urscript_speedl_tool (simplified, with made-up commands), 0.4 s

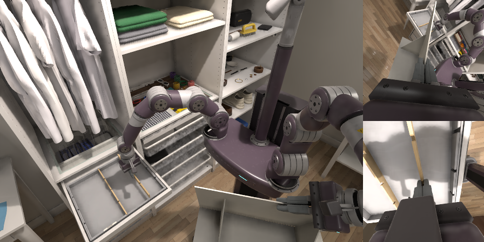R -284 902 682, 0 100 1, 78 0 63, 5. L 236 497 275, -64 65 41, 17 -41 90, 7. Base. Camera 959, -2 63 78, 100 4 0

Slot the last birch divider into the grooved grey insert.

right: speedl(in_tool([0.000, 0.001, 0.055, 0.01, -0.01, 0.00]), a=5)
right: rq_move(255)
left: speedl(in_tool([0.000, 0.000, 0.000, 0.00, 0.00, 0.00]), a=5)
left: rq_move(255)
set_base([0.000, 0.000, 0.000])
